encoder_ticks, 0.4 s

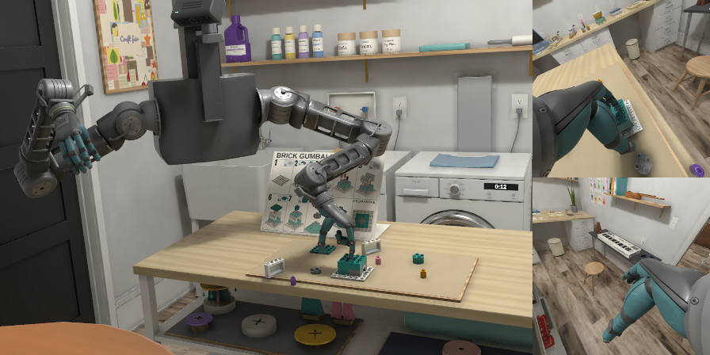R joints -12 60 52 135 83 -94 48, 380 -383 394, 11 41 -91, 97 -26 0, 96, tips 15 -12 123, 21 106 124, 4 106 125, -13 107 122. L joints 52 58 -80 122 26 -84 119, 481 232 76, 11 -20 -97, -70 -71 7, 46, tips 15 -4 125, 14 -88 126, 7 -43 74, -10 -40 66. Torso joints 437. Base. Camera 1935 -416 645, -93 29 -21, 31 95 -7
1909,2734,2635,3588,2988,983,2597,96,15,-12,123,21,106,124,4,106,125,-13,107,122,2643,2705,1141,3433,2346,1087,3403,46,15,-4,125,14,-88,126,7,-43,74,-10,-40,66,437,0,0,2048

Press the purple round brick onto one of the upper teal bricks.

1909,2733,2635,3588,2988,983,2596,96,15,-12,123,21,106,124,4,106,125,-13,107,122,2624,2686,1144,3470,2299,1046,3482,29,15,-17,125,15,-76,126,7,-43,74,-10,-40,66,438,0,0,2048
